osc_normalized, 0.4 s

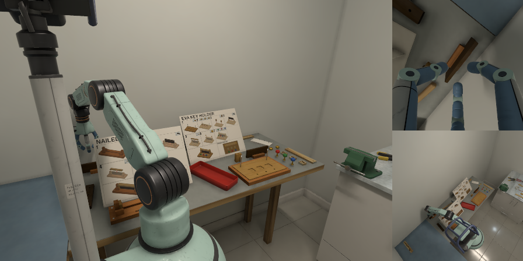R 625 199 162, 7 -1 -100, 100 5 7, 38, tips 0 -27 146, 23 13 147, -23 14 146. Base. Camera -518 138 634, 84 -41 -35, -44 -90 0

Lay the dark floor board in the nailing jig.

[0.137, -0.159, -0.210, 0.031, -0.012, -0.059, 0.47, 0.000, 0.000, 0.000, 0.000, 0.000, 0.000, 0.000, 0.000, 0.000, 0.000, 0.000, 0.000]
